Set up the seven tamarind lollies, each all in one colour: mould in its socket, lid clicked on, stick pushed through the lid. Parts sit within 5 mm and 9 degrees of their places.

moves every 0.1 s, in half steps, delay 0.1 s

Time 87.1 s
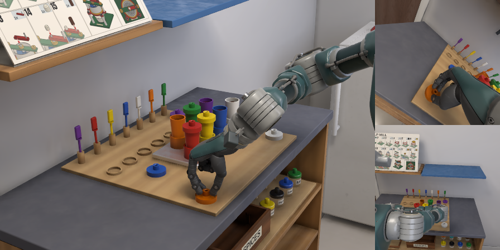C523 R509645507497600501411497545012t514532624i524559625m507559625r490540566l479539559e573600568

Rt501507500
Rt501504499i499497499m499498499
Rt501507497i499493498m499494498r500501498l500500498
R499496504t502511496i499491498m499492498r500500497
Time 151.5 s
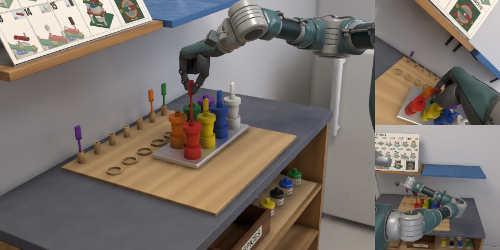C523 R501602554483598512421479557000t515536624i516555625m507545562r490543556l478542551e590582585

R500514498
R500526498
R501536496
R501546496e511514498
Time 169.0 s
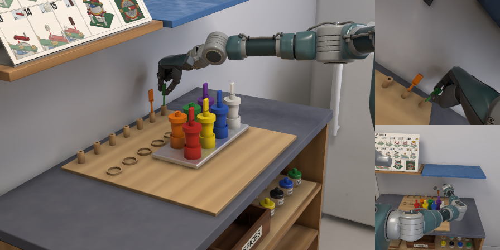C523 R480629634467592520421461548002t514532625i516554626m507543573r490540565l479540559e592586584

R503490497t502510497i501494497m500500497r500500497
R503470497t502510497m500500497r500500497l501501498e501486506
R501456496e502478509
R499456494m500500497r500500497l500500498
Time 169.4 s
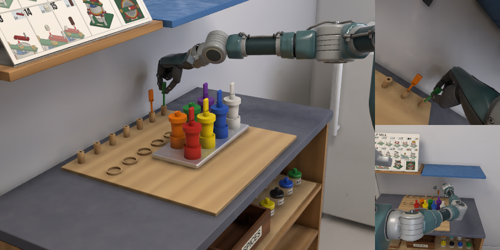C523 R480626634467592520421461548000t515535624i516555626m507544569r490540562l479540555e593583585

R504472491i501493497m500500497l500500498
R510482484500500500500
R521496470m500500497r500501497l500501498
R531500451
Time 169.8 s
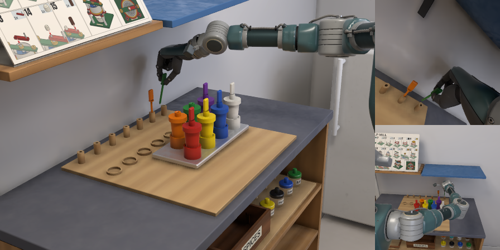C523 R481621632467592520421461548000t515535624i516554625m507544566r490540559l479540553e596582587

R542500435500500498500
R550500421m500501498r500501499l500501499
R552494409498500498500
R553484403
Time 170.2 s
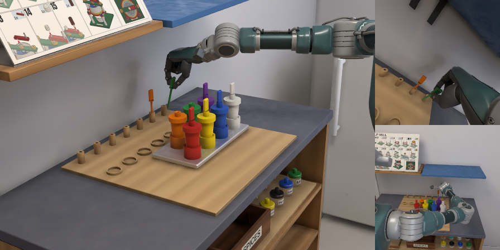C523 R489622619468592520421462548000t515535624i516554625m507544564r490541557l478542552e608585588

R547466406498500498500i501494498r499501499e543486507
R537446412e527476508
R525430420499500496500
R520420425
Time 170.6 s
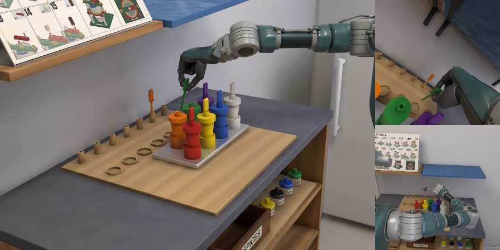C523 R498614601469593520421463548000t515535624i516554625m507545563r490542556l478542551e615581590

R520428435
R521446447498500498500
R516470465
R508486483
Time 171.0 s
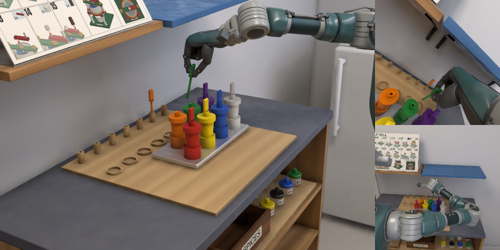C523 R503602589470594519420465549000t515535624i516554625m507545563r490542556l478542551e615578591

hold
hold
hold
hold
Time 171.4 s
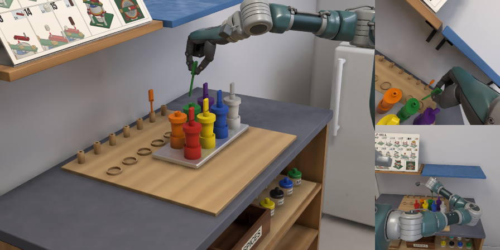C523 R503601588471594519420465549000t515535624i516554625m507545563r490542556l478542551e615578591

R494500489494502491500
R488502481490504481500
R482504480489506475500
R485506485489506475500
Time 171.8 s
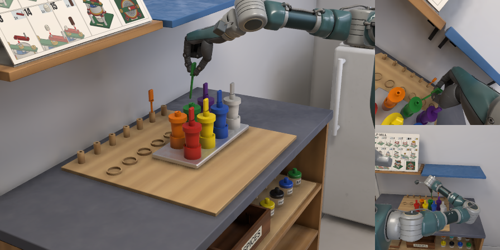C523 R501602586481597514418476553000t515535624i516554625m507545563r490542556l478542551e608578590

R492504490493504484500
R499504496
R502508498
R502514498
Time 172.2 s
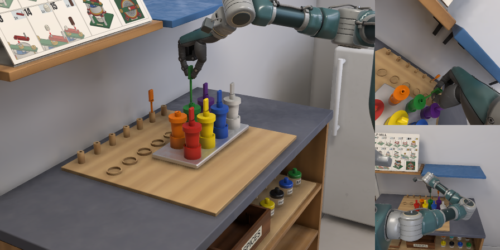C523 R500603585488599512418484555000t515535624i516554625m507545563r490542556l478542551e604577590

R501524496
R499534496
R499546496e508510500
R500552498e509514498
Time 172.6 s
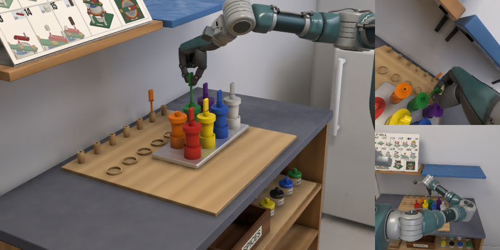C523 R500610585488599511418484555000t515535624i516554625m507545563r490542556l478542551e605580589

R502550498e507514497
R501544496e505520495
R500532498e503514497
R500520498
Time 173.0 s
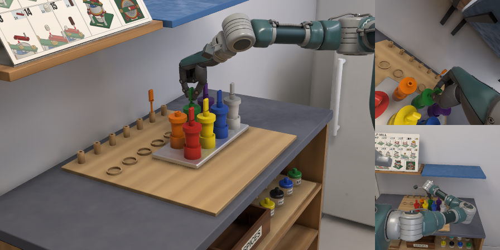C523 R500619585488599512418484555000t515535624i516554625m507545563r490542556l478542551e606583589

R500510498
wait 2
Rt500504499i500497499
Rt500499500i500499500
Ri500501500
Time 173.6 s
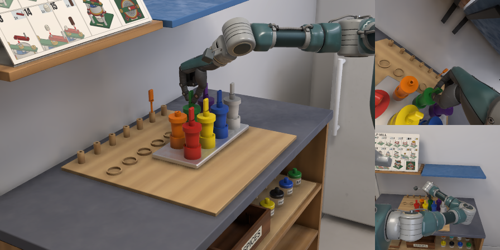C523 R500620585488599512418483555000t515536624i516555625m507545563r490542556l478542551e606583589

Rt500498500i500501500
Rt501498500i500502500
Rt500497500i499503500
Rt500493500i499508500m500500502r500500503l501498502
Rt500492501m500499507r500499504l500499503
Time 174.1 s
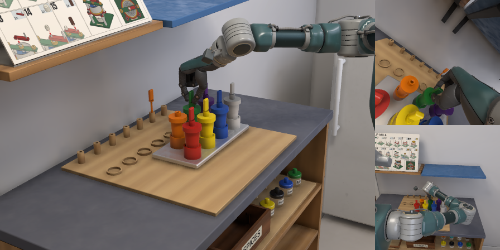C523 R500621585488599512418484555003t515533624i516557625m507545563r490542556l478542551e606583588

Rt500493500m500500505r501497505l501498505
Rt500499500i500503500m500500503r500499506l500499504
R501496496t500502500m500499504
R501494496r500501503l500500502
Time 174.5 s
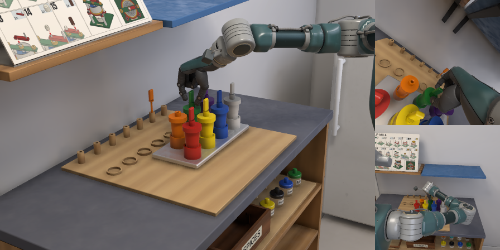C523 R500621585488599512418484555013t515526624i515564625m507544568r490540563l478540556e606583588

R500484498m499500505r500500502
R500474498m499500502r500500502l500500502
R503458497m500501502
R503442495502500502500m500500501l501500501
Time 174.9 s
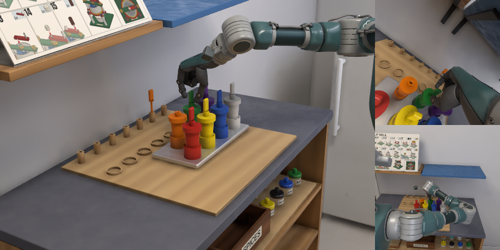C523 R500618585488599511418484555011t515528624i516565625m506543573r490540565l478540558e606582589

R505436497505498507500
R504438499506496511500l501499501
R497466514507496514500
R483506533507498516500
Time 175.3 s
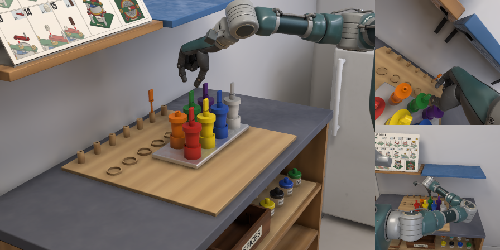C523 R501607585484598514418479553011t515528624i516565625m506543574r490540566l479539559e607579590

R468544554507498514500
R455564568505498513500e497524493
R445566574506496511500e479522491
R436558578506496509500
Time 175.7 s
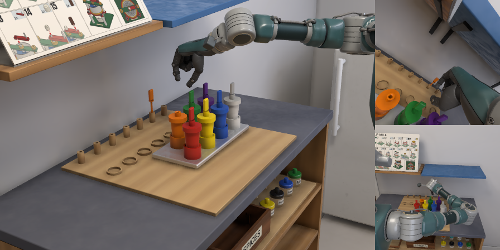C523 R493614597473595517420468550011t515528624i516565625m506543574r490540566l479539560e607583589

R430542581504498509500
R422526579503500507500
R428510570503500507500
R440500553
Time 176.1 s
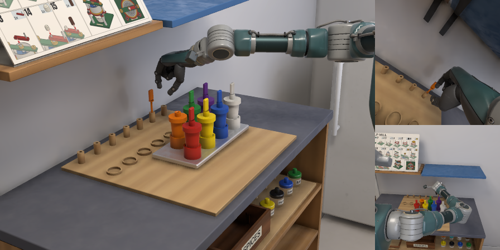C523 R478622614468593519421463549011t515528624i516565625m506543574r490540566l479539560e594586585

R462494533
R483492513
hold
R501498496
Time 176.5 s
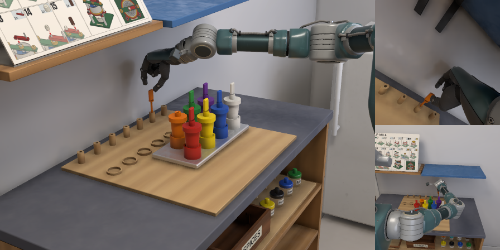C523 R471621620467592520421462548011t515528624i516565625m506543574r490540566l479539560e588585583

R501498496502500500500
hold
hold
hold
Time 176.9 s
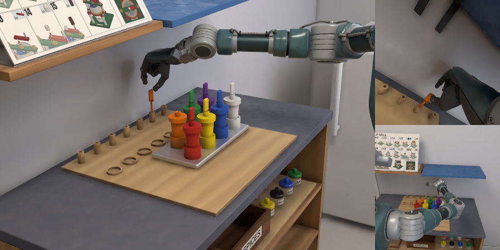C523 R471621620467592520421461548011t515528624i516565625m506543574r490540566l479539560e588585583

R501518496
R498536498
R499542496
R498530498t500502500i500498500e495510493
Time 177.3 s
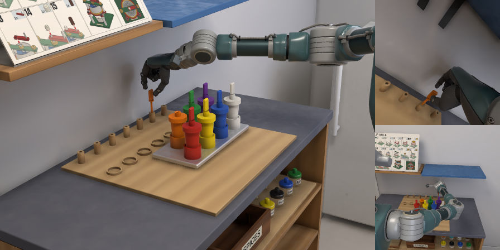C523 R471626620467592520421461548011t515528624i516565625m506543574r490540566l479539560e588587582

R503518497t500505500i500496500e498502498
R502508498
Rt500504500i500496500
R501500496t500504500i500496500
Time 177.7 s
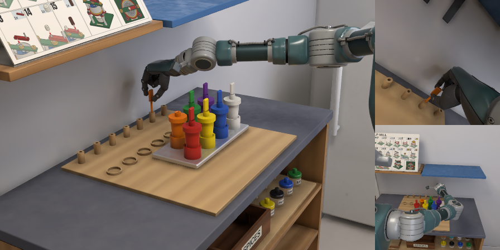C523 R471630620467592520421461548005t515533624i516562625m506543574r490540566l479539560e587588582

Rt500504500i500496500
Rt500504500i501495500
Rt500504500i501495500
Rt500502499i500497499
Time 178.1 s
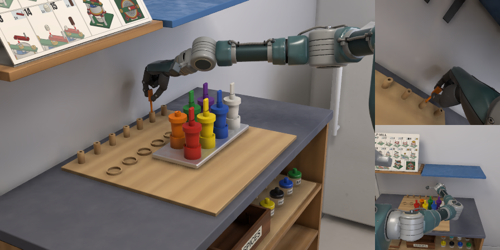C523 R471630620467592520421461548000t515536625i516558626m506543574r490540566l479539560e587588582

Rt501507497i501494497m500500498r500500498l500501498
Rt501509497i501493497m500500497r500500497l501500497
Ri501493497
R501488496m500500497r500500497l501500497
